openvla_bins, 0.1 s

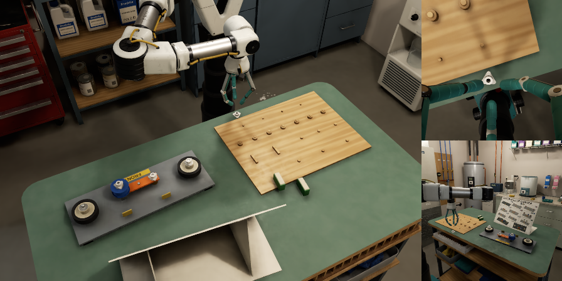R 93 -147 1484, 2 68 73, -93 -26 27, 27, tips 0 -20 199, 18 10 199, -17 10 199. Base. Camera 1066, -2 -68 -73

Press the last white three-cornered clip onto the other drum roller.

128 129 129 128 128 128 39 128 128 128 128 128 128 128 128 128 128 128 128
